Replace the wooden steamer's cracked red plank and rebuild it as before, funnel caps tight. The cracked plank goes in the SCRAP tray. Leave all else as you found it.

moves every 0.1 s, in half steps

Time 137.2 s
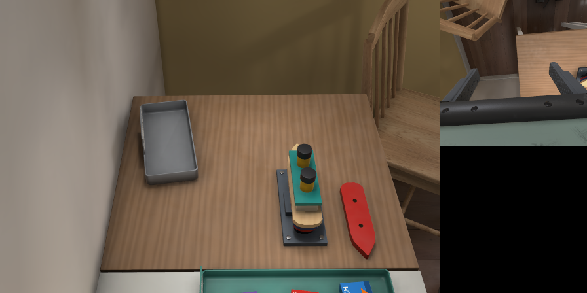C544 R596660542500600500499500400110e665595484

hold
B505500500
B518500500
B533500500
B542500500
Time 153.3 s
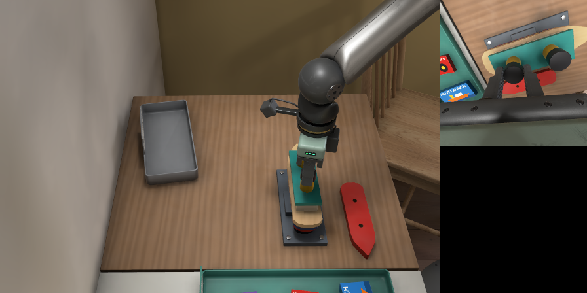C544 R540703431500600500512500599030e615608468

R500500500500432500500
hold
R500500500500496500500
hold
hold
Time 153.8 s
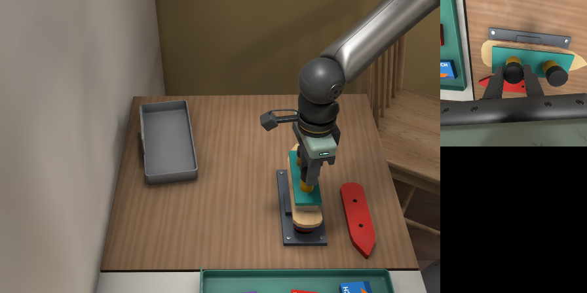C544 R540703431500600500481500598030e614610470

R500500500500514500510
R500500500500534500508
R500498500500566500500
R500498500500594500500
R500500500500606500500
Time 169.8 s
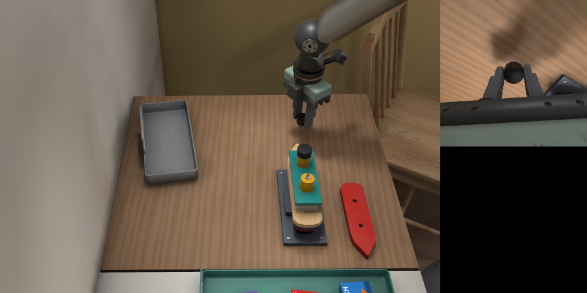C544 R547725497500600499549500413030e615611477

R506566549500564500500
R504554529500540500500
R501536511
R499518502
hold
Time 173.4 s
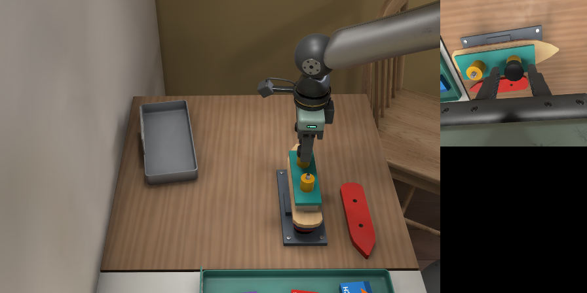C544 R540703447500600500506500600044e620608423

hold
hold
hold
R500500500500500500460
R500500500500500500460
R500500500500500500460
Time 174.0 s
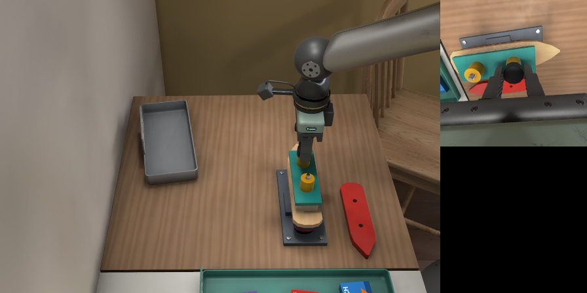C544 R540704448500600500506500600030e619608423

R500500500500500500490
R500500500500494500490
R500500500500480500490
R500500500500450500500
R500500500500412500500
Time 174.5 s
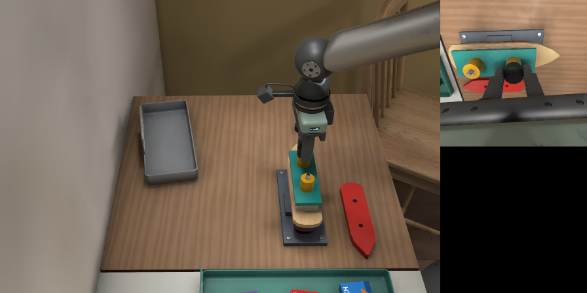C544 R540704448500600500488500599030e619608425

R500500500500390500500
R500500500500382500500
R500500500500382500500
R500500500500382500500
R500500500500382500500
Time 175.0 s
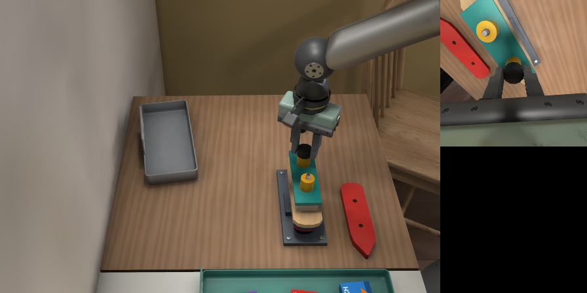C544 R540703448500600500406500535030e620604434

R500500500500382500500
R500500500500382500500
R500500500500382500500
R500500500500382500500
R500500500500382500500
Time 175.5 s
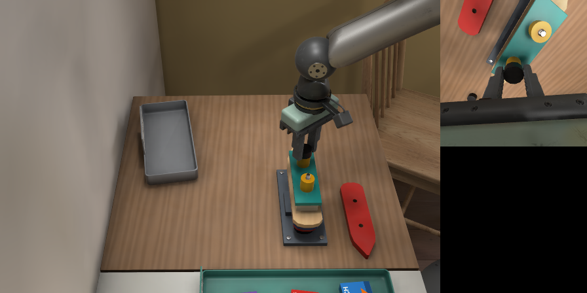C544 R540703448500600500428500431030e621602443

R500500500500382500500
R500500500500382500500
R500500500500382500500
R500500500500382500500
R500500500500382500500
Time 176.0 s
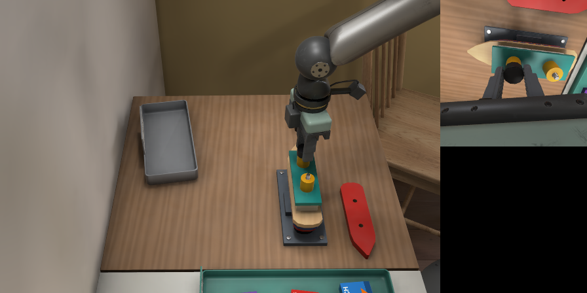C544 R540703448500600500531500405030e621602451

R500500500500382500500
R500500500500382500500
R500500500500382500500
R500500500500382500500
R500500500500382500500
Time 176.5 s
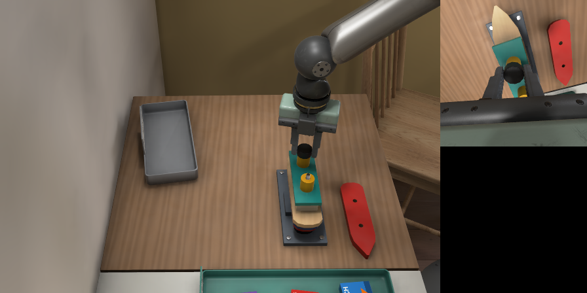C544 R540703448500600500599500487030e620603459

R500500500500382500500
R500500500500382500500
R500500500500382500500
R501500498500382500500
R501500498500382500500
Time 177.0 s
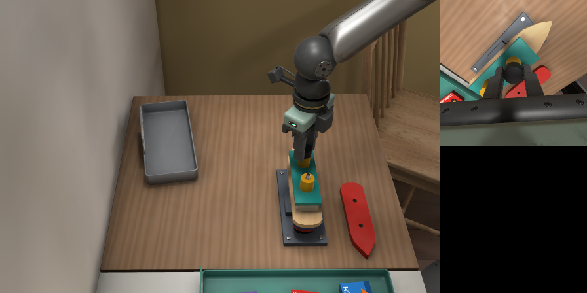C544 R540703448500600500555500584030e619605468

R501500498500382500500
R500500500500408500500
R500500500500456500500
hold
hold
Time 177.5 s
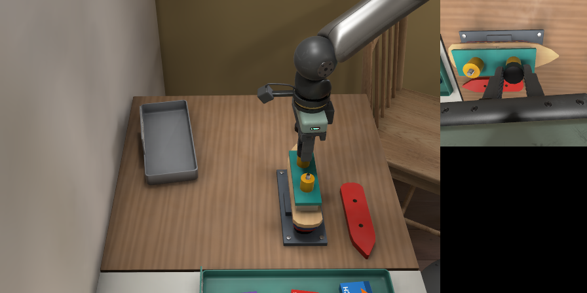C544 R540703448500600500493500600030e618607473

R500500500500514500510
R500500500500532500508
R500500500500564500500
R501500498500594500500
R501500498500608500500
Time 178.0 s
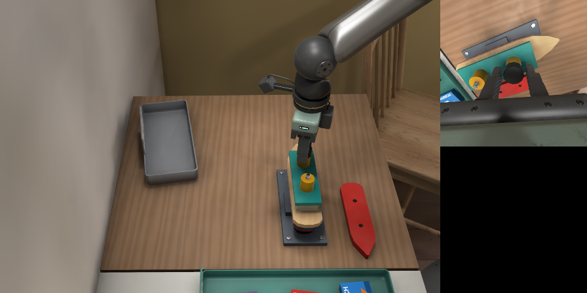C544 R540703448500600500539500592038e619606470

R500500500500610500500
R499500502500610500500
R500498500500610500500
R500498500500610500500
R500500500500610500500
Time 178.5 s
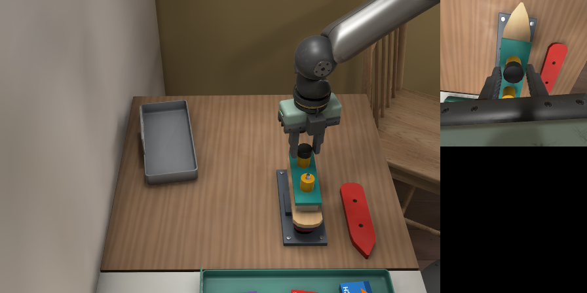C544 R540703448500600500599500513038e620603461

R500500500500610500500
R500500500500610500500
R500500500500610500500
R500500500500610500500
R500500500500610500500
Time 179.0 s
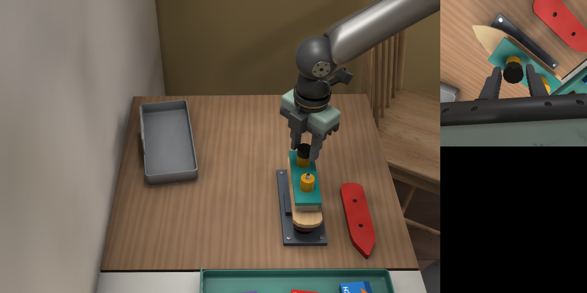C544 R540703448499600500560500420038e621602453

R500500500500610500500
R500500500500610500500
R500500500498610499500
R500502500498610499500
R500502500500610500500
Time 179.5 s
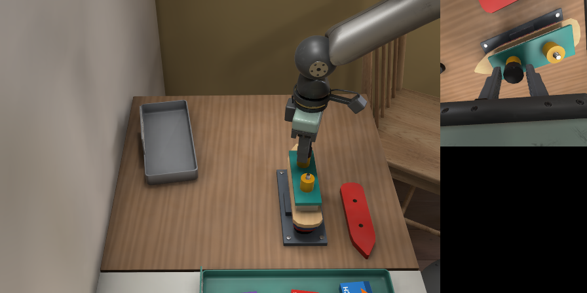C544 R540703448500600500470500404038e621602446

R500500500500610500500
R500500500500610500500
R500500500500610500500
R500500500500610500500
R500500500500608500500
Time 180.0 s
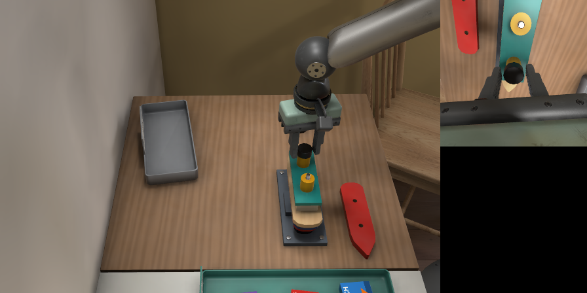C544 R540703448500600500401500489038e621603438

R500500500500608500500
R500500500500610500500
R500500500500610500500
R500500500500610500500
R500500500500610500500e498514462
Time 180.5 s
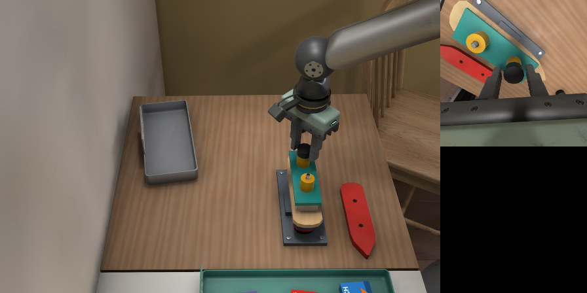C544 R540703448500600500440500580038e620605430

R500500500500610500500
R501500498500602500500
R502500501500564500500
R500500500
hold
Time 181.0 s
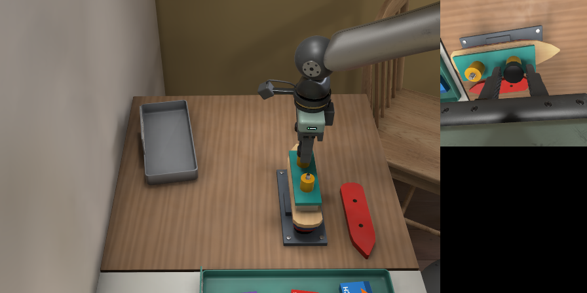C544 R541703448500600500506500600038e620608423

R500500500500500500500
hold
R500500500500498500462
R500500500500486500500
R500500500500468500500
R500500500500432500500
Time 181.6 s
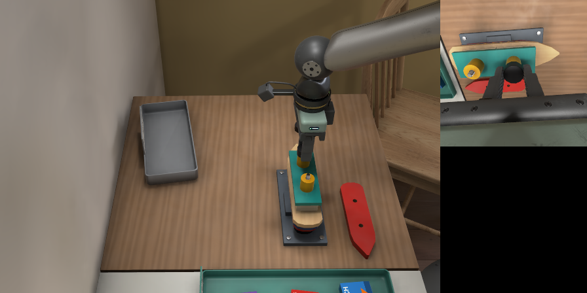C544 R541703448500600500499500600030e620608424

R500500500500400500500
R500500500500386500500
R500500500500382500500
R500500500500382500500
R500500500500382500500
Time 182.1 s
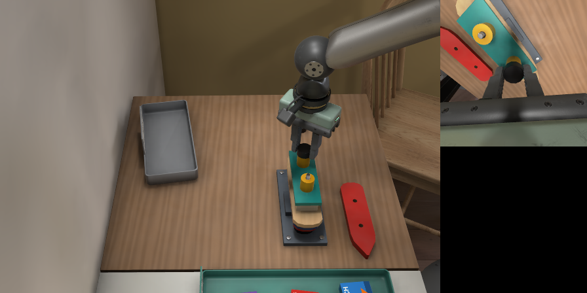C544 R540703448500600500411500545030e620604433

R500500500500382500500
R501500498500382500500
R501500498500382500500
R501500498500382500500
R501500498500382500500
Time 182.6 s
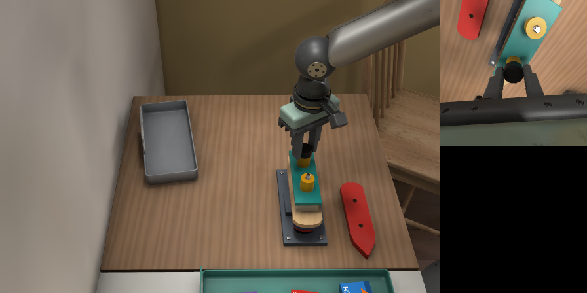C544 R540703448500600501421500439030e621603442

R501500498498382499500
R501500498498382499500
R501500498500382500500
R501500498500382500500
R501500498500382500500
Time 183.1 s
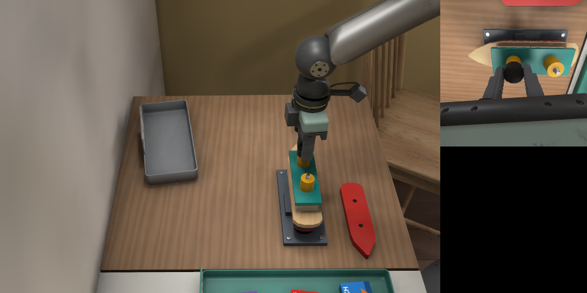C544 R540703448500600500520500402030e621602450

R503500500500382500500
R502500501500382500500
R502500501500382500500
R502500501500382500500
R502500501500382500500
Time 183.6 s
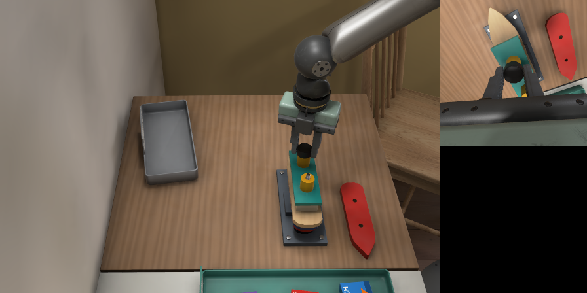C544 R540703448500600499597500476030e620603458

R502500501500382500500
R500500500500382500500
R500500500500382500500
R500500500500384500500
R500500500500384500500
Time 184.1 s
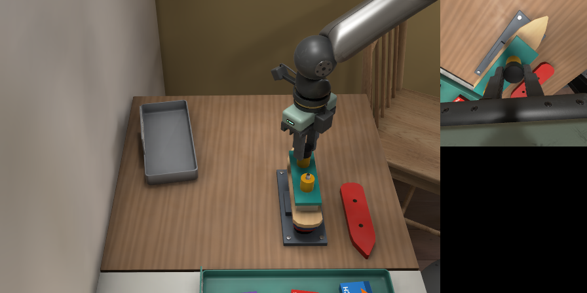C544 R541703448501600500564500577030e619605467

R500500500500382500500
R500500500500390500500
R500500500500432500500
R500500500500476500500
hold
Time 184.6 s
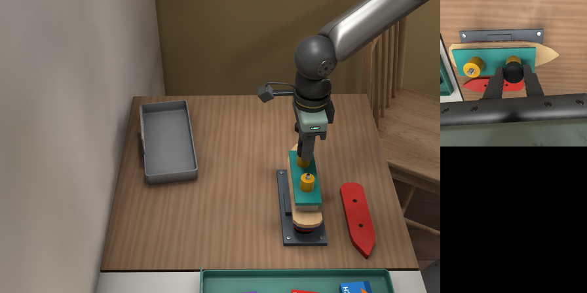C544 R541703448500600500494500600030e619607473

hold
R500500500500514500510
R500500500500532500508
R500500500500564500500
R500500500500594500500
